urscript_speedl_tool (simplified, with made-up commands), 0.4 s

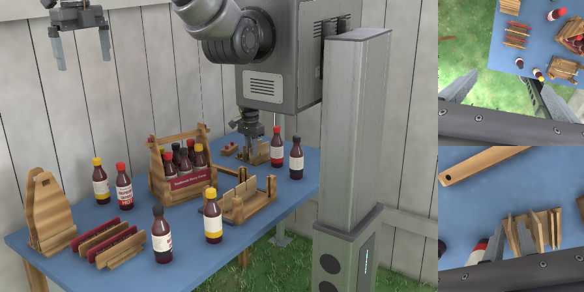R 97 675 1617, 1 100 0, -65 0 76, 24. L -324 169 1004, 0 100 0, 65 0 76, 110. Base. Camera 741, -2 37 93, 100 5 0

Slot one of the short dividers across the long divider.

right: speedl(in_tool([-0.001, 0.001, 0.001, 0.00, 0.00, 0.00]), a=5)
right: rq_move(255)
left: speedl(in_tool([0.000, 0.000, 0.000, 0.00, 0.00, 0.00]), a=5)
left: rq_move(0)
set_base([0.000, 0.000, 0.000])
